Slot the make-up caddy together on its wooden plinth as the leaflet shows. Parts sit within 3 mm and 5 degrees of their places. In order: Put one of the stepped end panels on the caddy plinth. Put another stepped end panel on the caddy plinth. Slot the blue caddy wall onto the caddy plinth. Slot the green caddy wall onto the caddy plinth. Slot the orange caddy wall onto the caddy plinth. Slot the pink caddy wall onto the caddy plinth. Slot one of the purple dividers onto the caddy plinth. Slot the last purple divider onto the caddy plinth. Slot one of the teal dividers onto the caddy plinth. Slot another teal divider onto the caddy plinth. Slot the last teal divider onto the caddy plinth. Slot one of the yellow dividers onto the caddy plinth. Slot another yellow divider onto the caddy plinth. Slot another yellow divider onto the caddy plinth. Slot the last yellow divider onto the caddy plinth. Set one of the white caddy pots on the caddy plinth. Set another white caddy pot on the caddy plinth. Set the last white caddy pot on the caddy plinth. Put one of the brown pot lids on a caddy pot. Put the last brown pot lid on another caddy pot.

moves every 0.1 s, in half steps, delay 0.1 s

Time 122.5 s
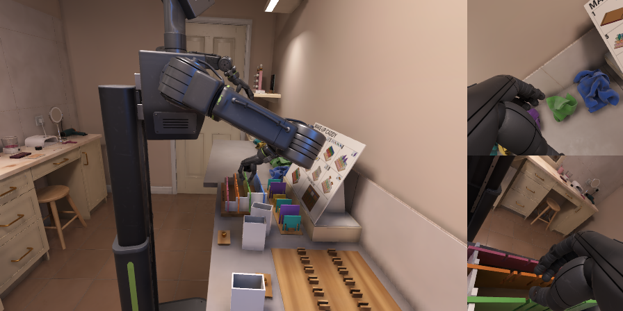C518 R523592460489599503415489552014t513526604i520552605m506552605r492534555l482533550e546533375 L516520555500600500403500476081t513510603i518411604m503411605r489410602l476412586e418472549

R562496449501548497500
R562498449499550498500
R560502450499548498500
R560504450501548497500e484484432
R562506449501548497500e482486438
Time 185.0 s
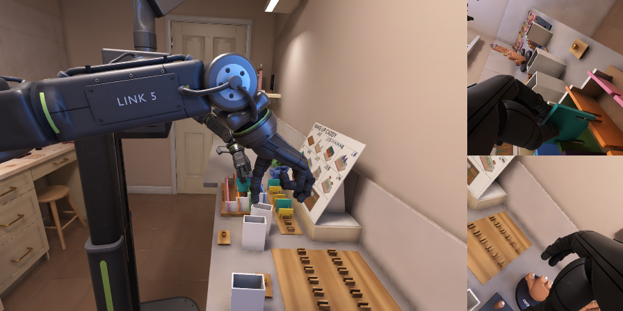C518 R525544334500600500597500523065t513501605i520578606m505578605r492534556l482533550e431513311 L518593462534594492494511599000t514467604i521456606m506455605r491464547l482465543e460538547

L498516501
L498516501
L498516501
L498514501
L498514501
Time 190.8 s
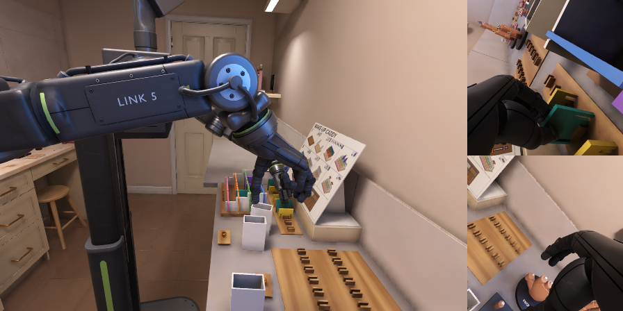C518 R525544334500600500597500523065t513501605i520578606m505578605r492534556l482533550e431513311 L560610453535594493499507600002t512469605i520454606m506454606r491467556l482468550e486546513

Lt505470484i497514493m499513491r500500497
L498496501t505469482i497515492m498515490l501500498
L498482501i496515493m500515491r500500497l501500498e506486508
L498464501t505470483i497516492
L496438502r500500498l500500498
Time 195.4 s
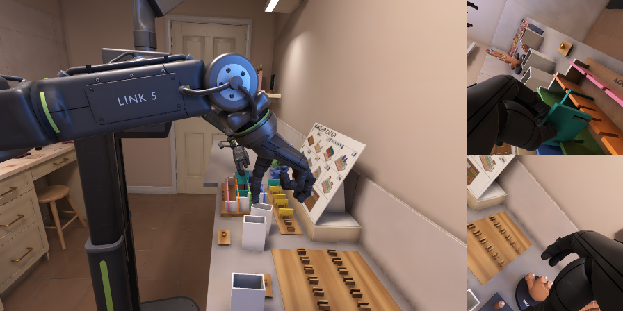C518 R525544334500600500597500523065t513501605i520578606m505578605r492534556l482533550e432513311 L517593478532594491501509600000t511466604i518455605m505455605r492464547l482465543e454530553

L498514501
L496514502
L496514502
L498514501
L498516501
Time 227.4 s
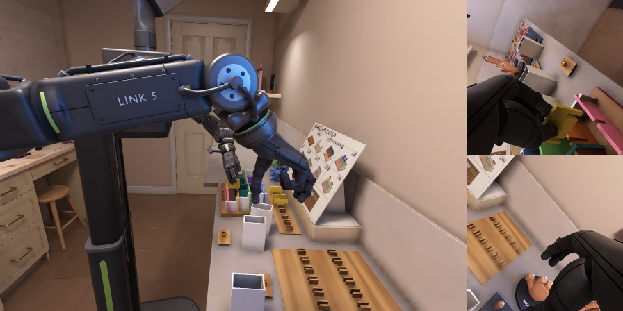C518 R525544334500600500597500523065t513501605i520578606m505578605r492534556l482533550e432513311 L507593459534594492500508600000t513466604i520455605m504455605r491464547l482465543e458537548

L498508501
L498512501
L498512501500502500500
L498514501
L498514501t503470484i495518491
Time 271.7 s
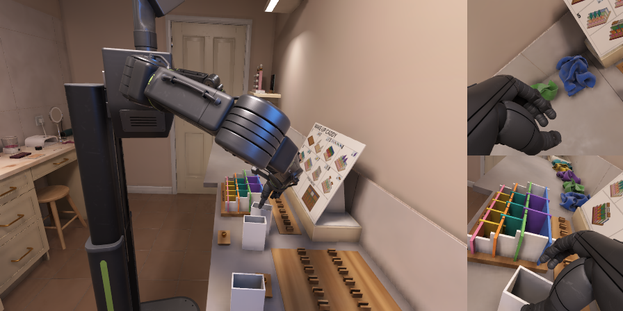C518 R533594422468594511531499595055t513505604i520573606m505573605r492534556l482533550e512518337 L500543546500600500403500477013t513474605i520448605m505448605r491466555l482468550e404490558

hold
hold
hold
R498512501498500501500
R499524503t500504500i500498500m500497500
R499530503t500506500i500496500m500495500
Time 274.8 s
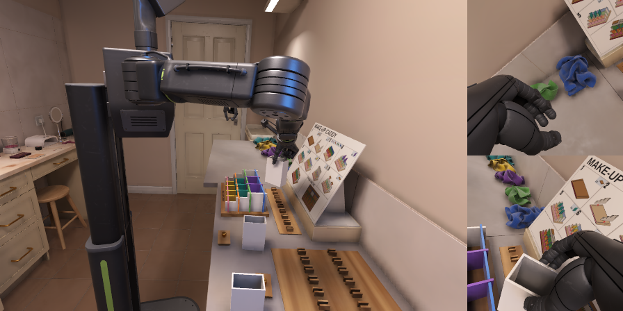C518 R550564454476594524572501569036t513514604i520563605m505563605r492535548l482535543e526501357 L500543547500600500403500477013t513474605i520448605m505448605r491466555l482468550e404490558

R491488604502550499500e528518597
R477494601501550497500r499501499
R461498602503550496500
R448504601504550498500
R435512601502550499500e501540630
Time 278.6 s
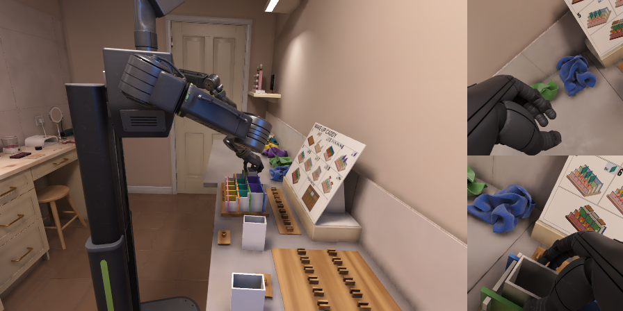C518 R529595498498594534600499506045t512510605i520567606m505567605r491536547l482535543e519533409 L500543547500600500403500477013t513474605i520448605m505448605r491466555l482468550e404490558

R522460476t501495500i500506500m500506500r500499505l501499504
R544458457500498500500l500499503
R569464435500494500500r500500502e533464429
R585470418500488500500t500499500r500500502l501499502e535460413
R592478409500484500500l501499503e530460402
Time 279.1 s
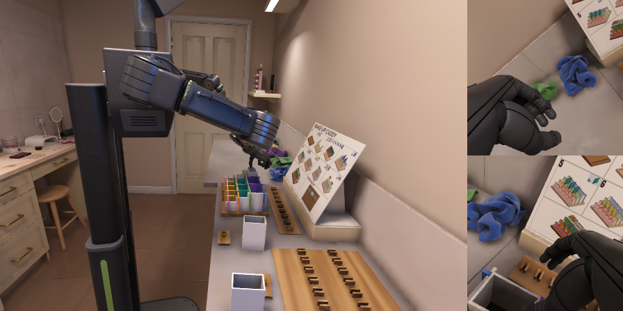C518 R540587489498594534600499509055t513505605i520573606m505572605r491534552l482533547e525527398 L500543547500600500403500477013t513474605i520448605m505448605r491466555l482468550e404490558

R593484401500480500500r500500502e522462397
R590488399500476500500r500500502e515462396
R585490394500472500500l500500501e508458395
R576492388500466500500r500500501e502458400
R567494383500462500500r500500501e496450402
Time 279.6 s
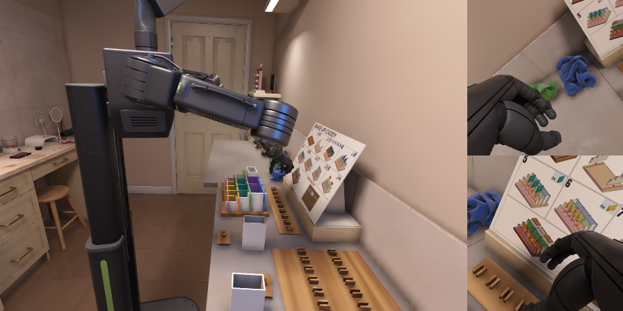C518 R557585470492594533597499525055t513505605i520573606m505572605r491534555l482532550e528521380 L500543547500600500403500477013t513474605i520448605m505448605r491466555l482468550e404490558

R549498382500456500500e493444410
R529500387500454500500e493438428
R507500393500454500500e492434440
R490500399500454500500e489440448
R475504404500454500500e482472442
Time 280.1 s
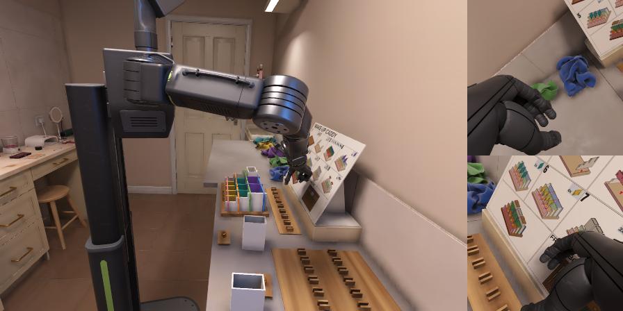C518 R564585444481594528581500558055t512505605i520573606m505573605r491534555l482532550e526507359 L500543547500600500403500477013t513474605i520448605m505448605r491466555l482468550e404490558

R465504410500454500500
R450508415500454500500
R436508420501452502500
R428508421501450502500
R421510424501450502500
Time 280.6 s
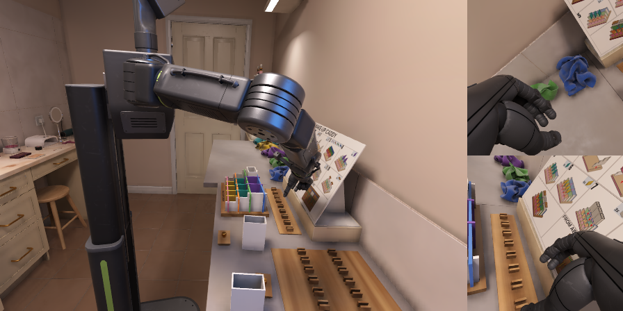C518 R556587427474594521561499579055t512505605i520573606m505573605r491534555l482532550e520509346 L500543547500600500403500477013t513474605i520448605m505448605r491466555l482468550e404491558

R415512427501450502500e451522443
R412514431501450502500e455512450
R411516431500450500500
R408518435498452501500
R413522441499454503500
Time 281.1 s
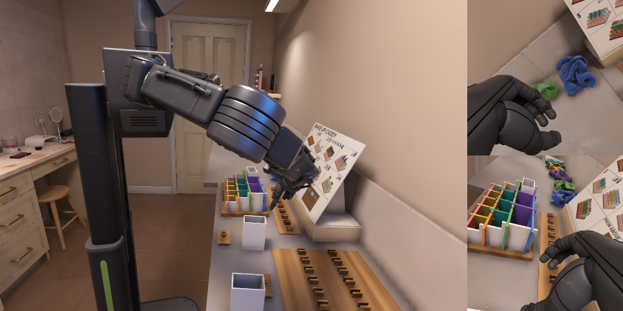C518 R539590411469594511530499595055t512505605i520573606m505573605r491534555l482532550e509514332 L500543546500600500403500477013t513474605i520448605m505448605r491466555l482468550e404490558

R423522448499460503500
R440524462499468503500
R459522473498478501500
R475516485
hold
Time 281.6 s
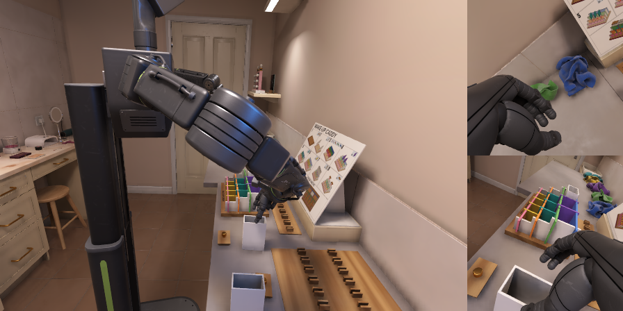C518 R526594402467594503506499600055t512505605i520573606m505573605r491534555l482532550e503516327 L500543546500600500403500477013t513474605i520448605m505448605r491466555l482468550e404490558

hold
R497500499
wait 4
R498502501
hold
hold
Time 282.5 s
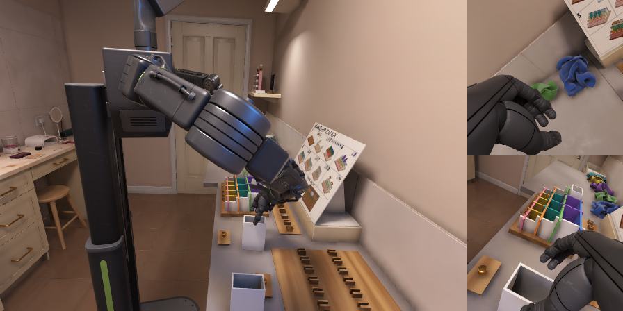C518 R525595402466594502505500600055t512505605i520573606m505573605r491534555l482532550e503516327 L500543546500600500403500477013t513474605i520448605m505448605r491466555l482468550e404490558

hold
R500510500
R500522500501498502500t500502500i500499500m500497500
R500528500t500504500i500496500m500495500
R500526500
Rt500504500i500496500m500495500
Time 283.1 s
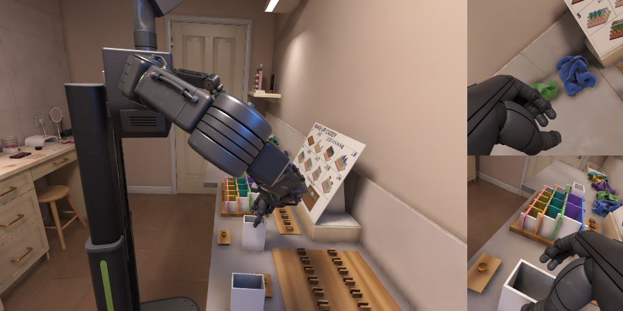C518 R526599402465594502504500600050t513508605i520571606m505569605r491534555l482532550e504519329 L500543546500600500403500477013t513474605i520448605m505448605r491466555l482468550e404490558

R497508499t500504500i500496500m500495500
Rt500504500i500495500m500495500
R497500499t500504500i500495500m501495500
Rt500504500i500494500m501495500
Rt500499500i500494500m501500500
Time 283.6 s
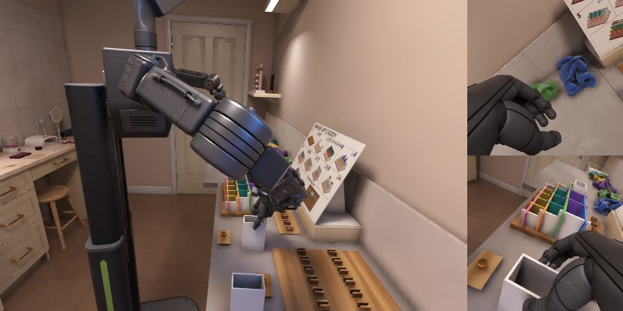C518 R526601402466594502504500600040t513512605i520565606m505563605r491534555l482532550e504519329 L500543546500600500403500477013t513474605i520448605m505448605r491466555l482468550e404490558

Rt500501500i500499500m500499500
Rt500509499i500497499m499496499r500500499
Rt501517497i499494498m499492497r500500497l501501498
R497496499t501521496i499491498m499491497
R497484499t501519496m500491497l501500498
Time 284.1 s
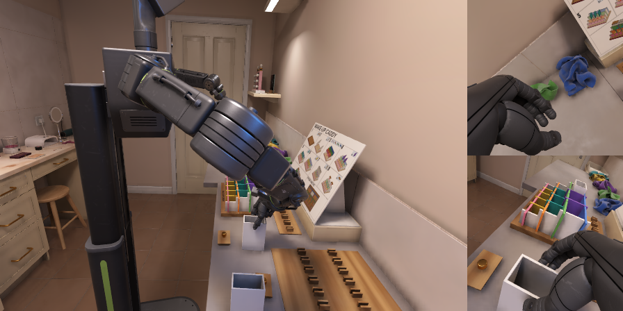C518 R526601402466594502504500600037t513512605i520562605m505562605r491534554l482533549e504519329 L500543546500600500403500477013t513474605i520448605m505448605r491466555l482468550e404490558

R503468501500502500500t501519496i499490498m500490497r500500498l500500498e498480492
R518454511500508500500r500500498e505476497
R539446526500518500500r500500498l500500498e513476505
R562446544500528500500e524482518
R583446559500538500500r500500498l501501498e533484529
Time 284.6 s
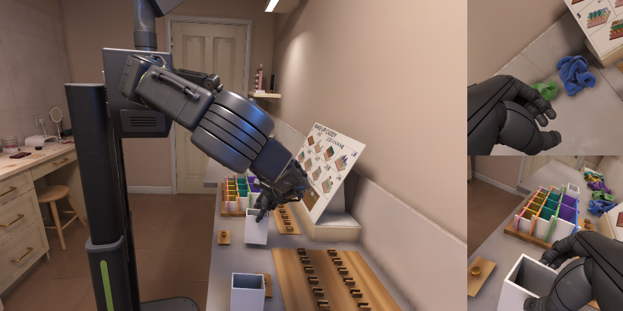C518 R528594404466594503509500600036t512513604i520562605m505562605r492534551l482533546e505516329 L500543546500600500403500477013t513474605i520448605m505448605r491466555l482468550e404490558

R592450570500544500500e544484541
R594454573502546499500
R584458576502548499500r500501498l500501499
R576458577501548497500
R562462577501548497500
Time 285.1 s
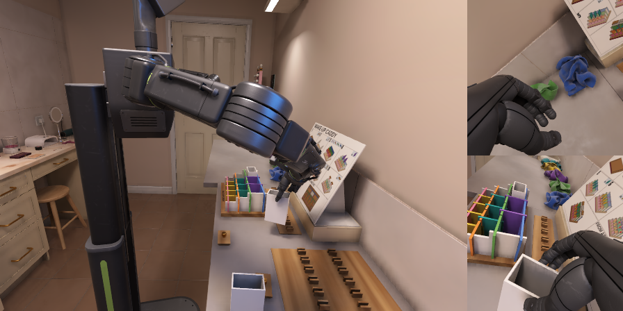C518 R549583420468594515542500591036t512513604i520562605m505562605r492535548l482535544e515511339 L500543546500600500403500477013t513474605i520448605m505448605r491466555l482468550e404490558

R550464578499548498500e546450560
R534466581500548500500
R518468582500548500500e541436569
R500470581500546500500e530464559 Le501504502
R485470582502548499500
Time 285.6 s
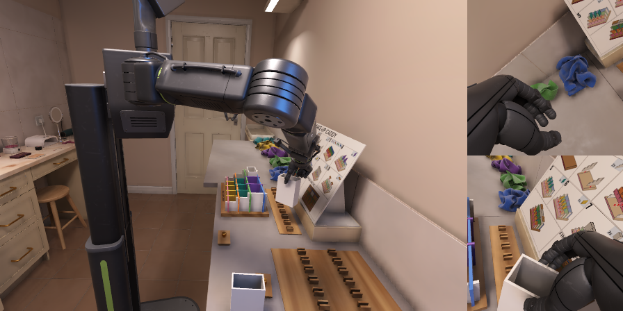C518 R558577436474594523568501573036t512513604i520562605m505562605r492535548l482535543e522502349 L500543546500600500403500477013t513474605i520448605m505448605r491466555l482468550e404490558

R471472584502548499500
R460474585503550496500
R448476586503550496500
R437478587503550496500e520540577
R422480589504550498500e521534596
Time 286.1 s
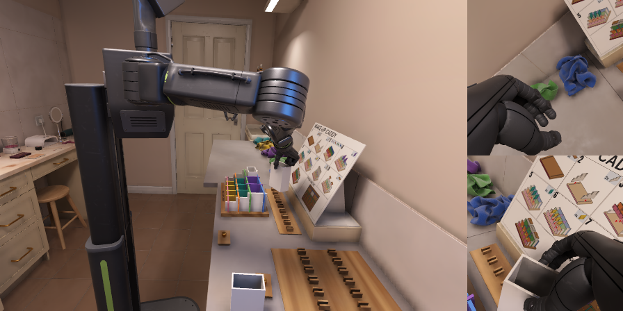C518 R552572454484594529589501546036t512513604i520562605m505562605r492535548l482535543e526507359 L500543546500600500403500477013t513474605i520448605m505448605r491466555l482468550e404490558

R413486589502548499500e520520614
R413496583502544499500e514514626
R418504571502538499500e508498626
R438514551500528500500e503488605
R462518531500518500500e500482575
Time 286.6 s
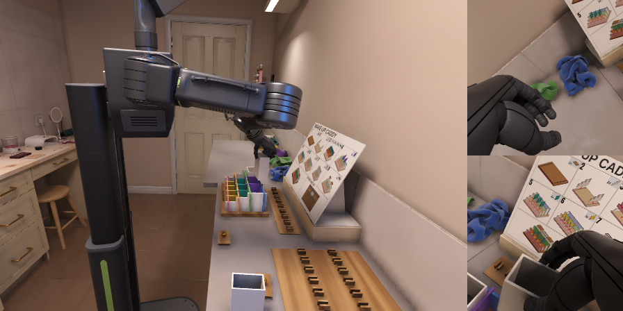C518 R534570474496594534599500512036t512513604i520562605m505562605r492535548l482535543e530510387 L500543547500600500403500477013t513474605i520448605m505448605r491466555l482468550e404490558

R482516513500510500500e498490543
R492508502e499494521
hold
hold
hold
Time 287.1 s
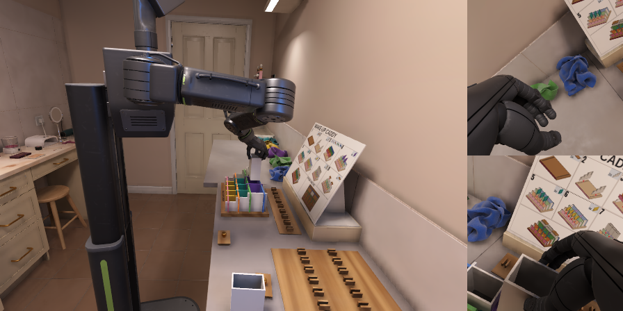C518 R531573477499594534600499505036t512513604i520562605m505562605r492535548l482535543e530509392 L500543547500600500403500477013t513474605i520448605m505448605r491466555l482468550e404490558

hold
R499512498
R498528496
R498544496
R498554496
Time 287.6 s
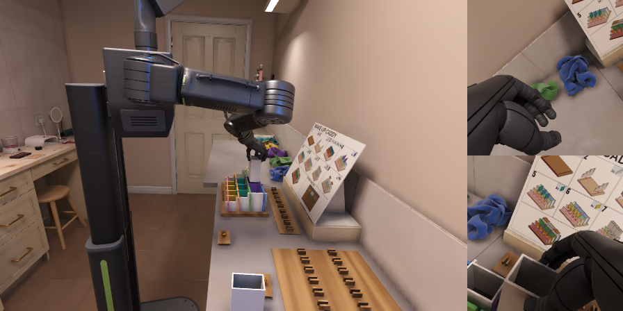C518 R531577478498594534600500506036t512513604i520562605m505562605r492535548l482535543e530511393 L500543547500600500403500477013t513474605i520448605m505448605r491466555l482468550e404490558

R498560496e493534510
R498564496e492536511
R499564498e492534511
R499562498
R498552496
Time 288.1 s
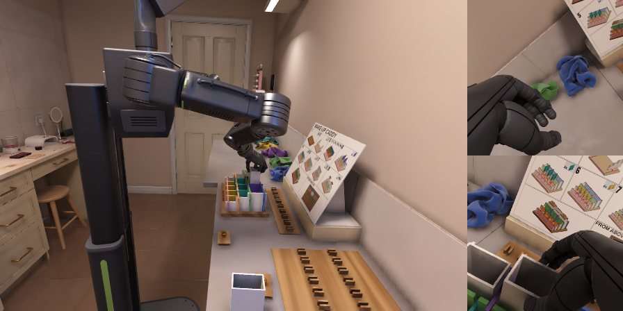C518 R531589478498594534600500506036t512513604i520562605m505562605r492535548l482535543e528518394 L500543547500600500403500477013t513474605i520448605m505448605r491466555l482468550e404490558

R498540496
R498524496
R498510496
hold
hold
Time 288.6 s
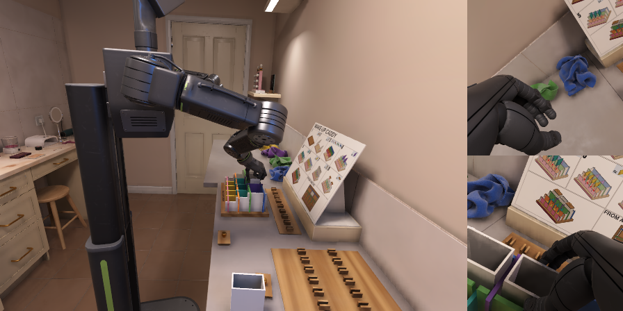C518 R531596477499594534600499506036t512513604i520562605m505562605r492535548l482535543e527523395 L500543547500600500403500477013t513474605i520448605m505448605r491466555l482468550e404490558

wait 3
R498498496
hold
hold
Rt501510499i499495499m500495499
R498496496t500501500i500499500m500499500
Rt500499500i500501500m500501500
Rt500499500i500502500m500502500
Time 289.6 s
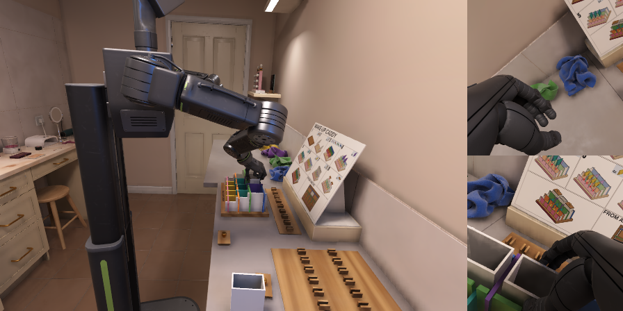C518 R531596477499594534600500506038t512511605i520562605m505562605r492535548l482535543e527523395 L500543547500600500403500477013t513474605i520448605m505448605r491466555l482468550e404490558

Rt500499500i500503500m500502500
R499494498t500498500i500503500m500503500
R499480498t500494500i500508500m500508500r500499502l500499501
R502462495t500499500i500503500m500504500r500499505l500499503e508472494
R517438479t500496500i500506500m500506500e515452475
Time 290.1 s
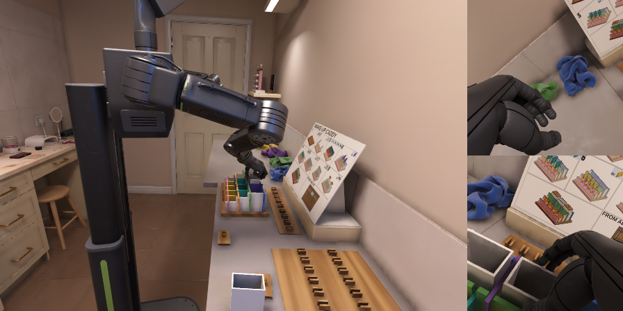C518 R531594477499594534600499506049t512507605i520569605m506569605r492534549l482534544e527522395 L500543547500600500403500477013t513474605i520448605m505448605r491466555l482468550e404490558

R535420462500498500500t500498500e518436454
R555416439500496500500r500500502l501498503e517430424
R570420423500494500500l501499503e512428406
R581428414500492500500r500500502e503430397
R585436407500490500500r500500502l500500501
